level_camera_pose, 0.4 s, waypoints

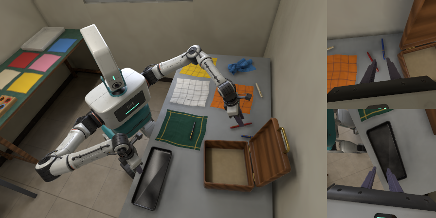R -265 904 369, 0 100 0, 67 0 -74, 40. L 293 916 603, 39 92 -10, -24 0 -97, 37. Base. Camera 1052, -11 77 62, 99 15 0
R434726342500600500567500426040 L573729401539592490476500403037 B500500500

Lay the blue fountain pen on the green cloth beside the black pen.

L580738397540591490476500403037
